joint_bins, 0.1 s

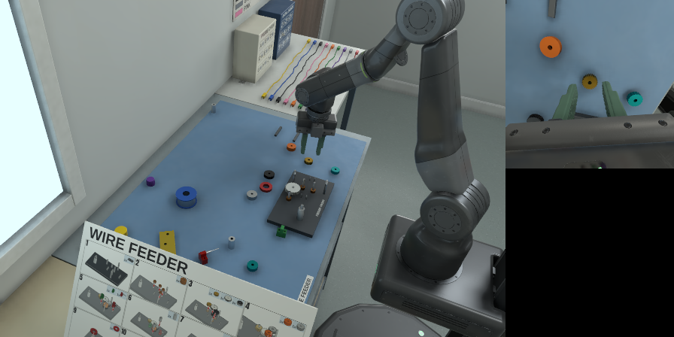R joints 19 34 98 0 48 51, 449 -202 905, 0 0 -100, -94 -35 0, 36. Torso joints 440. Base. Camera 253 843 1688, 26 -72 -64, -92 -39 7

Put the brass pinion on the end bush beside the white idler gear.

128 131 129 128 124 128 82 128 128 128 128
